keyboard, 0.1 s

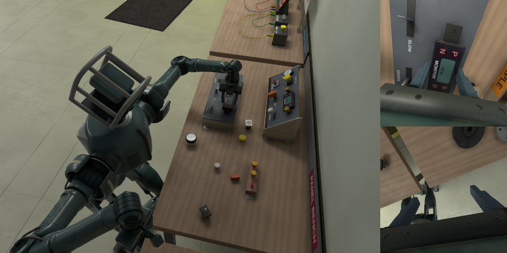R -145 863 337, 1 100 -1, -40 0 -92, 110. L 204 1025 1125, 0 100 1, 97 1 -24, 53. Base. Camera 1107, 0 73 68, 100 0 0

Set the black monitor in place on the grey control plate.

L> f3 x10
